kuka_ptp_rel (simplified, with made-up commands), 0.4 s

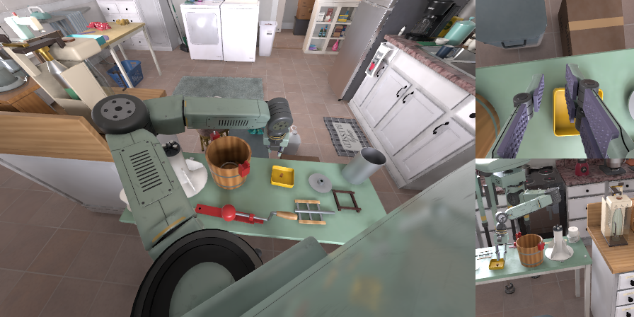R joints -15 103 91 123 97 69 -73, 551 -370 727, 20 -30 -93, -64 -76 11, 26. Torso joints 497. Base. Camera 224 -34 1220, 56 -28 -78, -45 -90 0

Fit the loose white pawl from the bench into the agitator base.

PTP_REL {A1 -2.23, A2 -0.16, A3 -0.78, A4 -15.21, A5 -10.74, A6 5.69, A7 -4.85}
